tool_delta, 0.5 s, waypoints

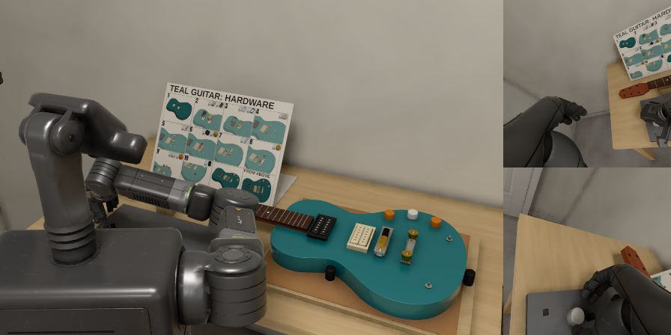R -402 780 1051, 0 100 0, -47 1 88, 36, tips 15 22 124, 24 72 125, 6 73 125, -10 40 66, -21 39 59. L -529 357 921, 1 100 1, -1 1 -100, 96, tips 15 12 123, 21 -106 124, 4 -106 125, -13 -107 122, -28 -104 102. Base. Camera 817, -1 51 86, 100 2 0

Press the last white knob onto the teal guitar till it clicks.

R498498502500500500501t500500500i500499500m500500500r500500500l500500500 L500500500 B500500500
